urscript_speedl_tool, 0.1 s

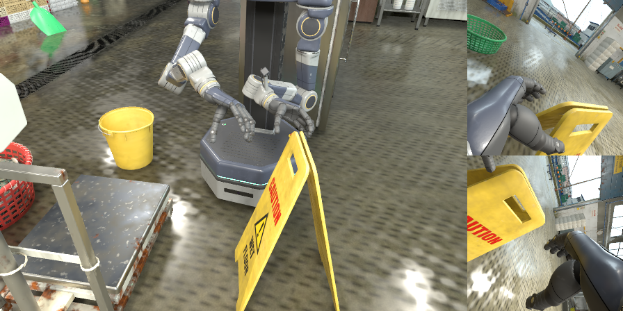R -1 471 762, 0 78 -62, 93 -22 -28, 88, tips 15 -5 124, 21 98 125, 4 99 125, -13 99 122, -27 97 106. L 193 522 897, 1 34 -94, -100 0 -1, 88, tips 15 5 124, 21 -99 125, 4 -98 125, -12 -99 122, -28 -99 105. Camera 1108, 1 57 82, 100 -1 0

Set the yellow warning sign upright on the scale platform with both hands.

speedl(in_tool([-0.004, 0.231, 0.047, -0.31, -0.03, -0.48]), a=5) # right
rq_move(22) # right
set_thumb([0.000, 0.000, 0.000]) # right
set_index([0.000, 0.000, 0.000]) # right
set_middle([0.000, 0.000, 0.000]) # right
set_ring([0.000, 0.000, 0.000]) # right
set_little([0.000, 0.000, 0.000]) # right
speedl(in_tool([0.000, 0.000, 0.000, 0.00, 0.00, 0.00]), a=5) # left
rq_move(22) # left
set_thumb([0.000, 0.000, 0.000]) # left
set_index([0.000, 0.000, 0.000]) # left
set_middle([0.000, 0.000, 0.000]) # left
set_ring([0.000, 0.000, 0.000]) # left
set_little([0.000, 0.000, 0.000]) # left
